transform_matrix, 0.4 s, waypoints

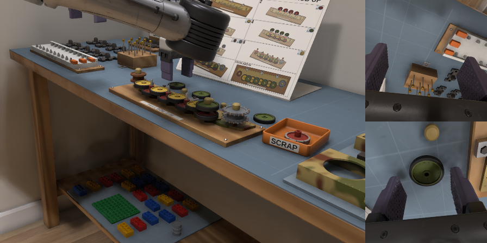R 558 -222 40, 0 0 -100, -98 20 0, 61. L 448 18 180, 0 0 -100, 0 100 0, 94. Base. Camera -296 -889 323, 74 56 -37, 61 -79 4
right matrix: -0.204 -0.979 -0.001 0.558 -0.979 0.204 0.001 -0.222 0.000 0.001 -1.000 0.040; gripper: 0.061
left matrix: -1.000 -0.001 0.000 0.448 -0.001 1.000 0.001 0.018 0.000 0.001 -1.000 0.180; gripper: 0.094
base: 0.000 0.000 0.000

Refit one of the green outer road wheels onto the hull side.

right matrix: -0.204 -0.979 0.001 0.557 -0.979 0.204 0.000 -0.223 -0.001 -0.001 -1.000 0.013
left matrix: -1.000 -0.001 0.000 0.448 -0.001 1.000 0.000 0.018 0.000 0.000 -1.000 0.180
